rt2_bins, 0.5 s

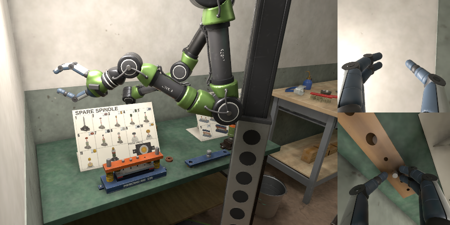R 565 -282 847, 0 0 -100, -27 96 0, 24, tips 0 -21 145, 12 20 146, -12 20 147. L 512 354 1285, 96 29 4, 4 1 -100, 50, tips 0 35 145, 12 -33 146, -12 -33 147. Base. Camera -31 983 1489, 25 -90 -37, -96 -28 4

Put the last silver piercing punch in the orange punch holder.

0 128 128 128 128 128 128 235 128 135 128 128 123 128 128 121 128 128 128 128 128 128 128 153 128 128 128 128 128 128 128 128 128 128 128 128
